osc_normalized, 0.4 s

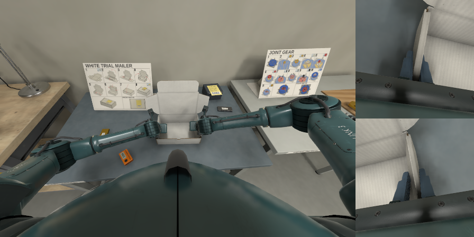R 518 -113 44, 59 1 -80, 2 -100 0, 19. L 512 112 30, 59 2 -81, 2 -100 0, 9. Base. Head 0 50. Camera 104 0 602, 65 0 -76, 0 -100 0

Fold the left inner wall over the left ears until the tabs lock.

[0.004, -0.024, -0.045, 0.000, -0.024, 0.003, 0.87, 0.000, 0.000, 0.000, 0.000, 0.000, 0.000, 0.89, 0.000, 0.000, 0.000, 0.000, 0.000]
